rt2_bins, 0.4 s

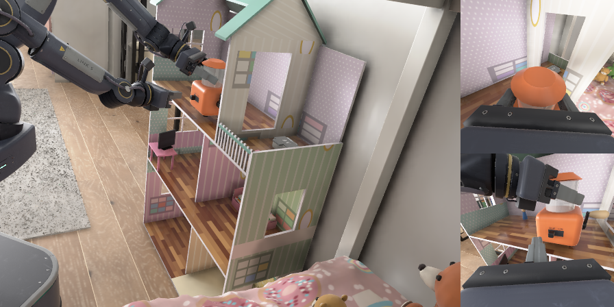R 436 477 788, 38 91 -17, 92 -39 0, 0. L 540 531 856, 94 0 -35, 0 -100 0, 72. Camera 849 -546 1161, -19 88 -44, 95 28 15

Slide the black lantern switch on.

0 128 130 128 128 128 128 255 128 127 128 128 128 128 112
